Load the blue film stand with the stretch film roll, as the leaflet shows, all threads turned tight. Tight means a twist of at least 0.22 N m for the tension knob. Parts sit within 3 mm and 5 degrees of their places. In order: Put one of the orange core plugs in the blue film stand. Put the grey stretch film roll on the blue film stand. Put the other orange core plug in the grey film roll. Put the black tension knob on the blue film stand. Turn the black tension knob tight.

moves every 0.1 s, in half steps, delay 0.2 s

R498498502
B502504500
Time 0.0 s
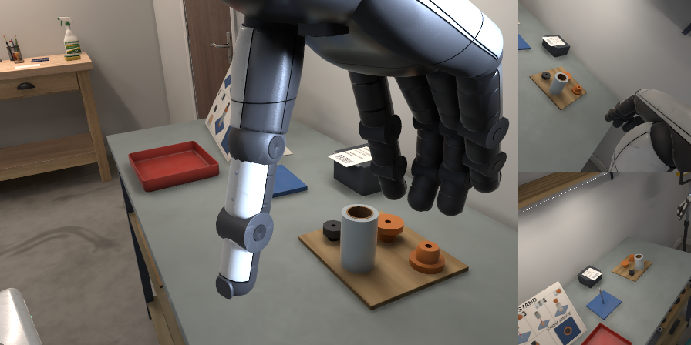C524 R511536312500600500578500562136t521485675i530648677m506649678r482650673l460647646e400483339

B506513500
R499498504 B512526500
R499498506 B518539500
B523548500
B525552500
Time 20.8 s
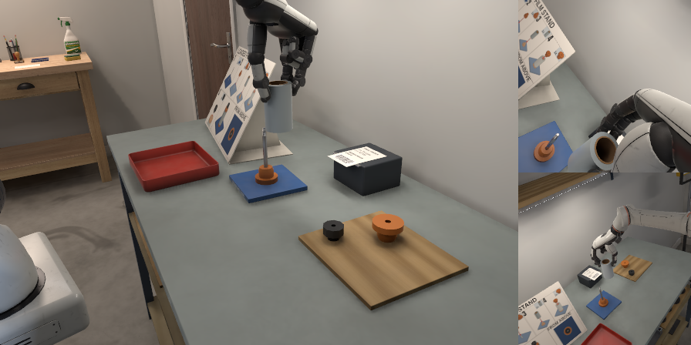C524 R504546469500600499565501576051t522530676i534603678m509603677r486561579l469559572e392484401

R473512560502486500500
R487516530504490501500
R494508509
hold
hold
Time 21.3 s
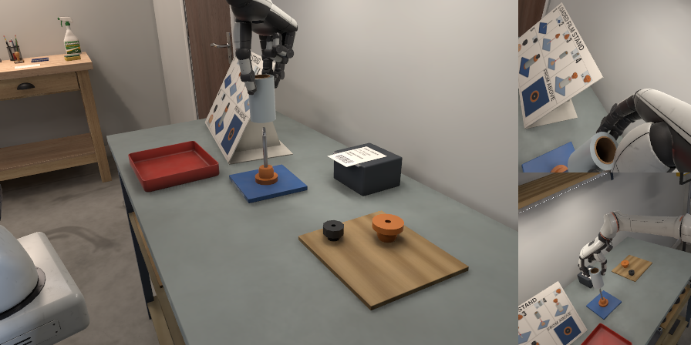C524 R498547483500600499556500583051t522530676i534603678m509603677r486561579l469559572e394484404

hold
hold
hold
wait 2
R501512494
R501528492
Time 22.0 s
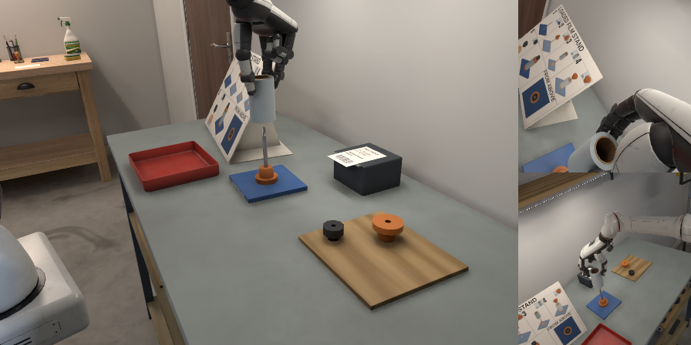C524 R498547483500600500556500583051t522530676i534603678m509603677r486561579l469559572e394484403

R501550494500500502500
R498566498
R500578500t503517497m499493498
R498578500
R498572498
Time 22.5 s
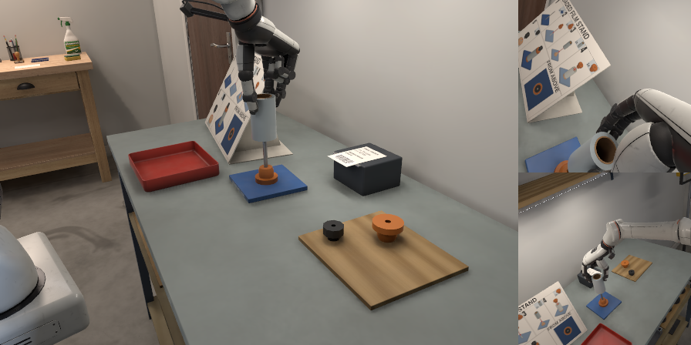C524 R499564482499600500556501583051t522530676i534603678m509603677r486561579l469559572e395485404

R498562498
R498550498
R498540498
R498532498
R498526498500500500500t501513498i499493499m500495499
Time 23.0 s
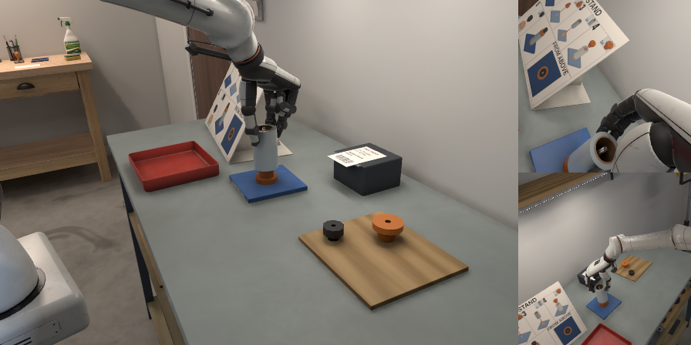C524 R499579482499600500556501583051t523531677i534603678m508603677r486561579l469559572e398485406

R498516498t500504500i500498500m500498500
R498506500t500499500i500501500m500501500
Rt500499500m500502500
Rt500499500i500502500m500502500
R498500498t500498500i500503500m500503500
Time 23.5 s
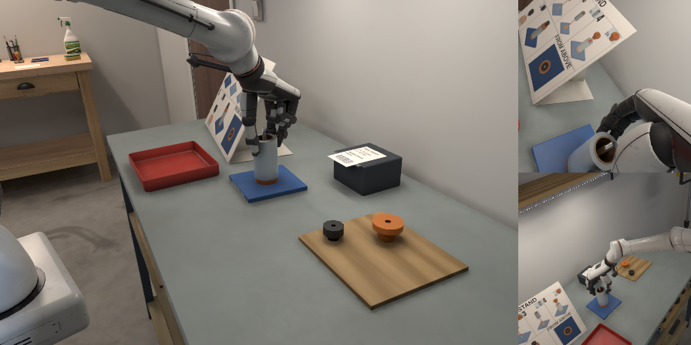C524 R499583482499600500556501583055t523528677i534605678m508604677r486561579l469559572e399486406

Rt500494500i500506500m500505500r500499502l500499502
Rt499493500i500506500m500506500
Rr500497509l501497507
Rr500498506l501498505
R500492498t499498500i500502500m501503500r500497506l501498508
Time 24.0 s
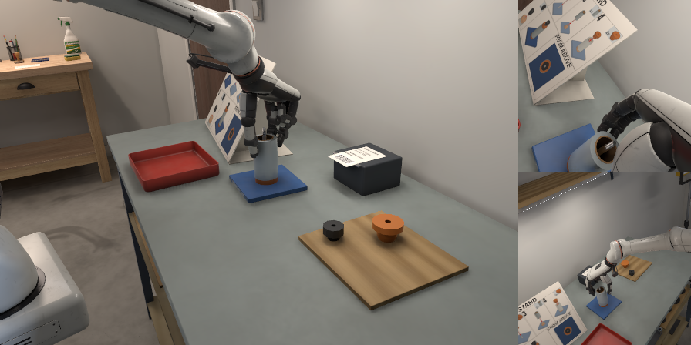C524 R499583482499600500556501583069t522521677i534611678m508611678r486558585l469557577e399486406

R509476493500502500500r500498505
R525466482500506500500l501500505
R557472465500510500500r500500503
R582488451500516500500r500501502l501500502
R593502445500518500500r500501502
